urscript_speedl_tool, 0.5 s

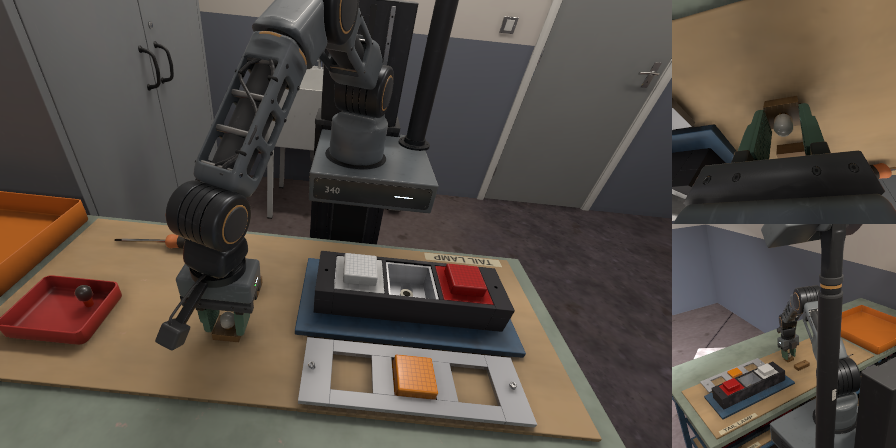R -128 423 327, 0 100 1, -100 0 7, 36. Base. Camera 461, 5 58 81, 100 -8 0

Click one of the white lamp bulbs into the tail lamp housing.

speedl(in_tool([0.000, 0.000, 0.000, 0.00, 0.00, 0.00]), a=5)
rq_move(254)
set_base([0.000, 0.000, 0.000])
